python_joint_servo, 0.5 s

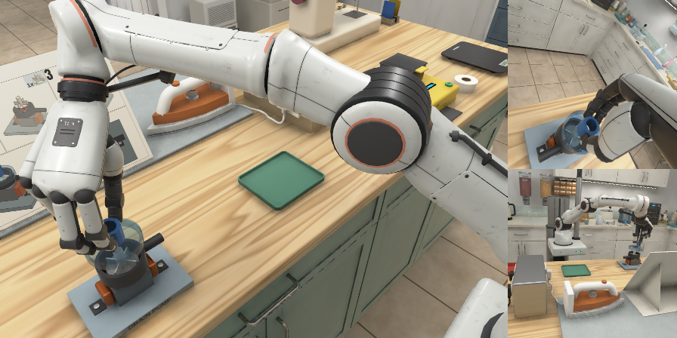R joints -21 52 35 -8 126 -145, 629 356 166, 0 0 -100, -59 81 0, 28, tips 21 41 176, 34 92 179, 9 91 177, -15 61 79, -31 59 72. Torso joints 491. Base. Camera 177 494 617, 54 -55 -64, -72 -69 -2
arm.servo_j([-0.371, 0.906, 0.615, -0.136, 2.196, -2.525])
arm.gripper.move(0.028)
arm.move_thumb(0.021, 0.041, 0.176)
arm.move_index(0.034, 0.092, 0.179)
arm.move_middle(0.009, 0.091, 0.177)
arm.move_ring(-0.015, 0.061, 0.079)
arm.move_little(-0.031, 0.059, 0.072)
torso.move(0.491)
base.move(0.000, 0.000, 0.000)

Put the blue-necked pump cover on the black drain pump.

arm.servo_j([-0.372, 0.881, 0.729, -0.078, 2.085, -2.510])
arm.gripper.move(0.013)
arm.move_thumb(0.024, 0.065, 0.169)
arm.move_index(0.031, 0.077, 0.174)
arm.move_middle(0.009, 0.081, 0.174)
arm.move_ring(-0.014, 0.061, 0.079)
arm.move_little(-0.030, 0.059, 0.073)
